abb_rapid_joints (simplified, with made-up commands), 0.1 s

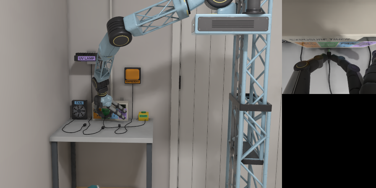R joints 0 107 -55 63 69 25 129, 703 -494 46, 1 -50 -87, -100 0 -1, 8, tips 0 -17 174, 30 126 155, 0 14 177, -30 127 155. Torso joints 903. Base. Camera 242 1682 534, 10 -98 -15, -99 -10 0
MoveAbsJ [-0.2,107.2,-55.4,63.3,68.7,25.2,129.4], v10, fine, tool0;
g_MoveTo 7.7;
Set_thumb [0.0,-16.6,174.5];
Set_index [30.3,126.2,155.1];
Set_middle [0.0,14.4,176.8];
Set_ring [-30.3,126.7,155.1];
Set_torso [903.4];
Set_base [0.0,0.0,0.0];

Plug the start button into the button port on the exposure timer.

MoveAbsJ [0.2,107.2,-55.7,62.8,68.4,25.5,129.5], v30, fine, tool0;
g_MoveTo 0.0;
Set_thumb [0.0,12.4,158.8];
Set_index [30.3,126.3,155.0];
Set_middle [0.0,-28.5,149.0];
Set_ring [-30.3,126.8,155.3];
Set_base [-0.1,0.0,0.0];
